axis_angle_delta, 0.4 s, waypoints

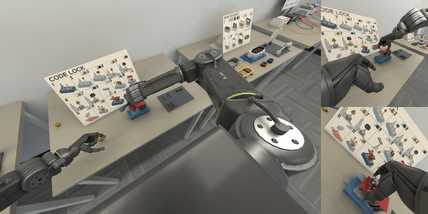R 516 -87 96, 0 -3 -100, 99 13 0, 33, tips 12 8 105, 13 70 106, 5 37 61, -8 34 52, -18 33 48. L 374 103 123, -26 -72 -64, -94 34 0, 25, tips 13 -14 104, 13 -66 106, 5 -36 62, -9 -34 56, -18 -33 50. Base. Camera 115 -36 617, 48 -29 -83, -52 -86 0

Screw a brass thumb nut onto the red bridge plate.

right position: 0.0 0.0 0.9; gripper: 3.3; thumb: 0.0 0.0 0.0; index: 0.0 0.0 0.0; middle: 0.0 0.0 0.1; ring: 0.0 0.0 0.3; little: 0.1 0.0 0.1
left position: 0.0 0.0 0.0; gripper: 2.5; thumb: 0.0 0.0 0.0; middle: 0.0 0.0 0.0; ring: 0.0 0.0 -0.1; little: 0.0 0.0 0.0
base: 0.0 0.0 0.0
